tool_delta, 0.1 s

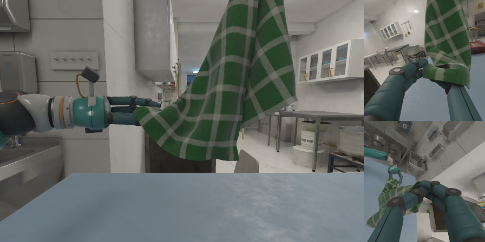R 160 -296 338, -84 36 41, 7 -67 74, 0, tips 0 1 143, 12 0 144, -12 5 147. L -62 24 387, 92 0 40, 37 34 -86, 0, tips 0 7 146, 12 -1 147, -12 -5 147. Base. Head 0 7. Camera 1108, 0 12 99, 100 0 0

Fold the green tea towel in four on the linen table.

R482492500500502506500t500519487i500487493m500480489 L511491489501495503500t500474484i500520488m500521489 B500500500 E499500
